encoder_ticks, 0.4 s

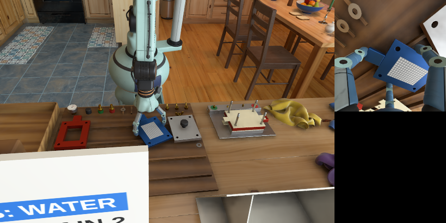R joints 16 29 125 8 19 -31, 360 -109 35, 0 1 -100, 99 14 0, 115, tips 0 -62 148, 60 31 147, -60 31 147. Torso joints 278. Base. Camera 1040 -329 681, -70 32 -63, 38 92 5
2231,2382,3465,2134,2267,1697,115,0,-62,148,60,31,147,-60,31,147,278,0,0,2048

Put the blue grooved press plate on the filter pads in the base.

2183,2280,3462,2098,2366,1715,100,0,-44,148,26,15,146,-25,17,146,279,0,0,2048
